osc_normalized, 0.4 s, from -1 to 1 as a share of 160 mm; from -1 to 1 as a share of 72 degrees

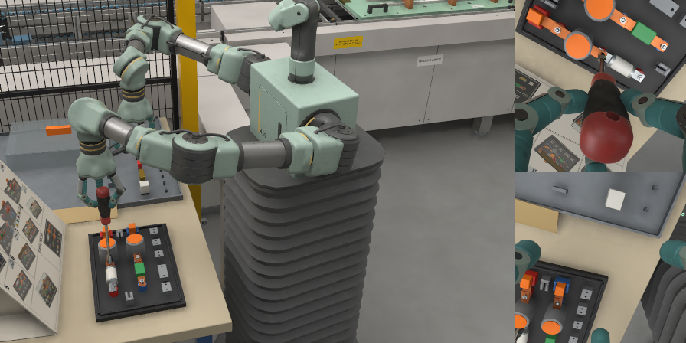R 397 -256 1079, 0 0 -100, -91 42 0, 103, tips 0 -60 146, 52 30 147, -51 30 147. L 564 -4 1098, 0 0 -100, -77 64 0, 25, tips 0 27 147, 19 -8 147, -10 -11 144. Base. Camera 777 1275 2027, -37 -75 -56, -90 43 3

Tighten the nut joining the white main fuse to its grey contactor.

[0.000, 0.000, 0.000, 0.000, 0.000, 0.000, -0.46, 0.000, 0.000, 0.000, 0.000, 0.000, 0.000, 0.000, 0.000, 0.000, -0.002, 0.000, -0.005, 0.001, 0.001, -0.651, 0.87, -0.006, -0.016, -0.011, -0.018, 0.013, -0.016, 0.017, 0.003, -0.014, 0.000, 0.000, 0.000]
